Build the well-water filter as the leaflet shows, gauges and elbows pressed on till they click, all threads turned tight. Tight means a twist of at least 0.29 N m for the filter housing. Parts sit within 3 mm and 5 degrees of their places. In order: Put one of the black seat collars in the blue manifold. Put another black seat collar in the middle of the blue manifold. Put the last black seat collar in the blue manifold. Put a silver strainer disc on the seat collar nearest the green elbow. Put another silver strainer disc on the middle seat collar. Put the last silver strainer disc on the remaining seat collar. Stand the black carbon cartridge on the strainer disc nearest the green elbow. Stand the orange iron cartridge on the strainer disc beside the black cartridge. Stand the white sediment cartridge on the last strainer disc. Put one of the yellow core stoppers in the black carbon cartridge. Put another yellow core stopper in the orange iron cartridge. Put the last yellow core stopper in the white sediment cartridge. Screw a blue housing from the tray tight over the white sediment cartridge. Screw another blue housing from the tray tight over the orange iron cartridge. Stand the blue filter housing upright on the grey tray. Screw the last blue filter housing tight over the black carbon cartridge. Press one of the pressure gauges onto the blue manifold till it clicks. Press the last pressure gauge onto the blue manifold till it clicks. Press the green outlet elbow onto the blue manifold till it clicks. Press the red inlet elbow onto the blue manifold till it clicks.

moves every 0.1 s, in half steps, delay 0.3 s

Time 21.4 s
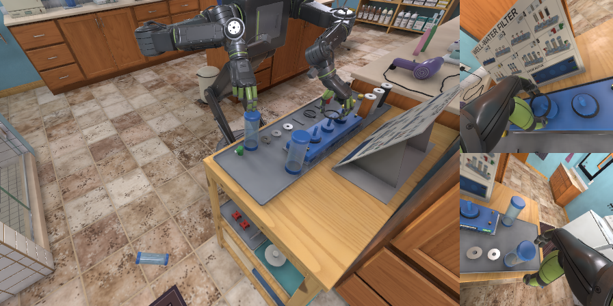C544 R509602417500600500522500402073t515502624i524591625m506591625r490540566l479539560e428560452 L592620423502600499415502553053t515488624i524420625m506421625r490457555l478458550e610566502

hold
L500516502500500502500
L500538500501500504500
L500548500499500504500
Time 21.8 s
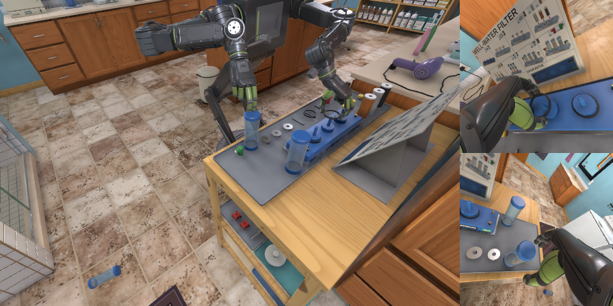C544 R509602417500600500522500402073t515502624i524591625m506591625r490540566l479539560e428560452 L592620423502600499415502553053t515488624i524420625m506421625r490457555l478458550e610566502

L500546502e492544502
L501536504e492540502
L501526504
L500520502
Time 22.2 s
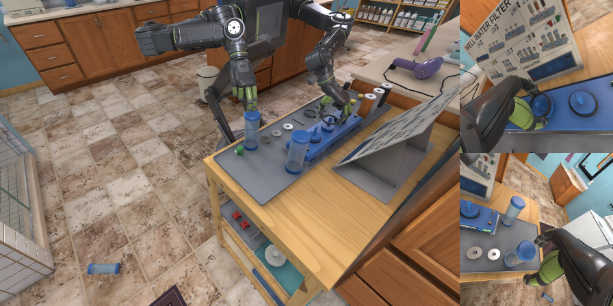C544 R509602417500600500522500402073t515502624i524591625m506591625r490540566l479539560e428560452 L591629422500600499415500553053t515488624i524420625m506421625r490457555l478458550e609573503

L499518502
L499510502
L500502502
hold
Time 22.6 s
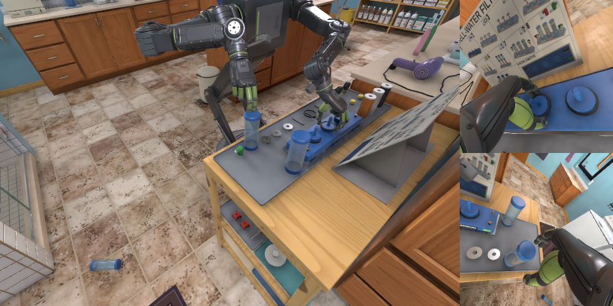C544 R509602417500600500522500402073t515502624i524591625m506591625r490540566l479539560e428560452 L591635422500600499415500553053t515488624i524420625m506421625r490457555l478458550e608577503

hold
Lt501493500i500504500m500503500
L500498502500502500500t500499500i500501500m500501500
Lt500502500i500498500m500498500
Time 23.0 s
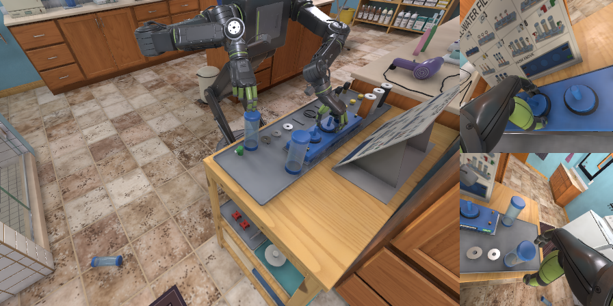C544 R509602417500600500522500402073t515502624i524591625m506591625r490540566l479539560e428560452 L591636422500600499415500553053t515488624i524420626m506420625r490457555l478458550e608577503

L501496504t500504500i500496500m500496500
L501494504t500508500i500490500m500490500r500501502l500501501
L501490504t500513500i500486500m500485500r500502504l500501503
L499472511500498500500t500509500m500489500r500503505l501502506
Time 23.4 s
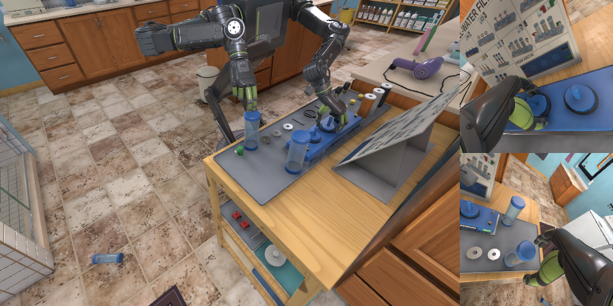C544 R509602417500600500522500402073t515502624i524591625m506591625r490540566l479539560e428560452 L591636422500600499416500554057t515490624i524419626m506419625r490457555l478458550e608577503

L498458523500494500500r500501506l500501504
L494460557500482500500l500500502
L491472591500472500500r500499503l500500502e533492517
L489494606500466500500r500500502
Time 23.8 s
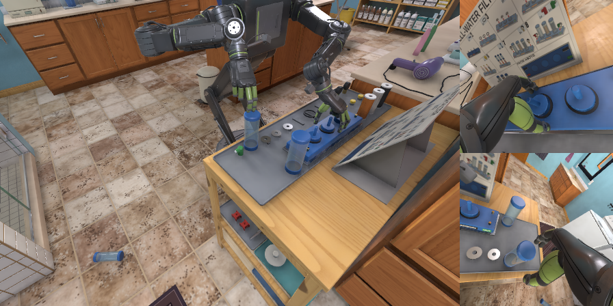C544 R509602417500600500522500402073t515502624i524591625m506591625r490540566l479539560e428560452 L591632424500600499415500553083t515502625i524405626m506405625r490459560l478460555e610575504

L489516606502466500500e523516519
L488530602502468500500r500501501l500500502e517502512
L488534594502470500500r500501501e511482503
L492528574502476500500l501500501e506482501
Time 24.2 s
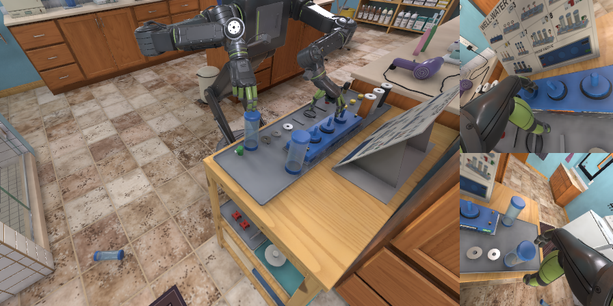C544 R509602417500600500522500402073t515502624i524591625m506591625r490540566l479539560e428560452 L589629443500600498406501534083t515502624i524404626m506404625r490459564l478460557e618576509

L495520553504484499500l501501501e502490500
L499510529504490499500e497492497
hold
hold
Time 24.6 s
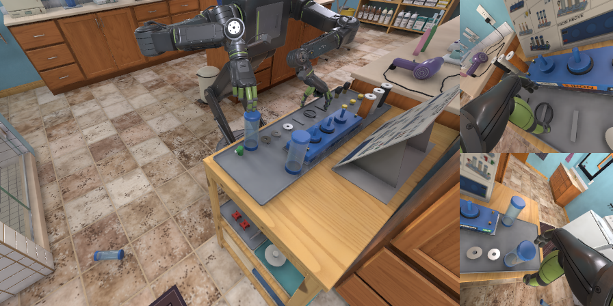C544 R509602417500600500522500402073t515502624i524591625m506591625r490540566l479539560e428560452 L587635461502600499401502513083t515502624i524404626m506404625r490460566l479461559e620573510

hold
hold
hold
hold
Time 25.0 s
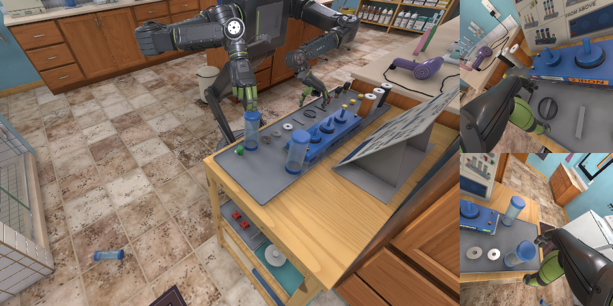C544 R509602417500600500522500402073t515502624i524591625m506591625r490540566l479539560e428559452 L587636462502600500401502512083t515502624i524404626m506404625r490460566l479461560e620572509

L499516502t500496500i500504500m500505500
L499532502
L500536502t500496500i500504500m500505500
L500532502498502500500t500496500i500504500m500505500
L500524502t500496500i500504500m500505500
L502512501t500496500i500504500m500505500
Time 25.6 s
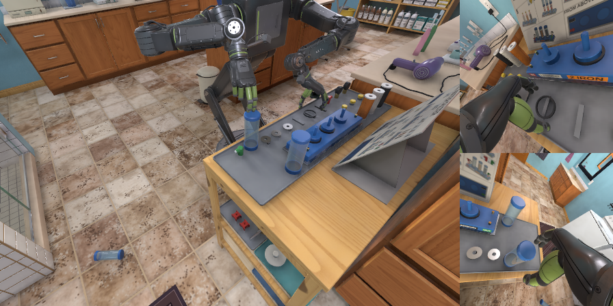C544 R509602417500600500522500402073t515502624i524591625m506591625r490540566l479539560e428559452 L586641462502600500401502512076t515499625i524408626m506409625r490460566l479461560e619576509

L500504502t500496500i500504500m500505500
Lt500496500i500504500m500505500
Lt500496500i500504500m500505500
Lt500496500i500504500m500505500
